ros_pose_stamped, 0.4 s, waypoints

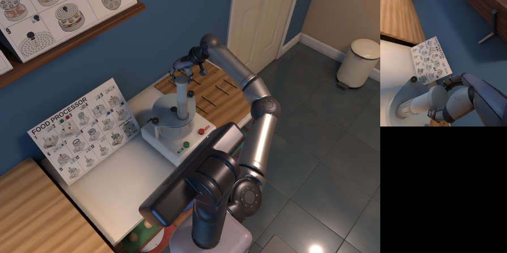R 538 -400 410, 0 1 -100, 86 51 1, 45, tips 12 10 104, 20 68 105, 5 68 105, -8 36 47. Base. Camera -90 198 1257, 42 -43 -80, -71 -70 0
pose: {position: {x: 0.5377, y: -0.4000, z: 0.4104}, orientation: {x: -0.493, y: -0.870, z: -0.006, w: 0.002}}
gripper: {position: 0.0455}
thumb: {thumb_x: 0.0119, thumb_y: 0.0096, thumb_z: 0.1044}
index: {index_x: 0.0198, index_y: 0.0676, index_z: 0.1054}
middle: {middle_x: 0.0047, middle_y: 0.0676, middle_z: 0.1054}
ring: {ring_x: -0.0082, ring_y: 0.0356, ring_z: 0.0468}
base: {forward: 0.0000, left: 0.0000, turn_left: 0.000}

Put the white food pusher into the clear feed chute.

pose: {position: {x: 0.5378, y: -0.3999, z: 0.4001}, orientation: {x: -0.493, y: -0.870, z: -0.006, w: 0.002}}
gripper: {position: 0.0308}
thumb: {thumb_x: 0.0128, thumb_y: 0.0274, thumb_z: 0.1017}
index: {index_x: 0.0188, index_y: 0.0582, index_z: 0.1043}
middle: {middle_x: 0.0047, middle_y: 0.0580, middle_z: 0.1034}
ring: {ring_x: -0.0082, ring_y: 0.0356, ring_z: 0.0467}
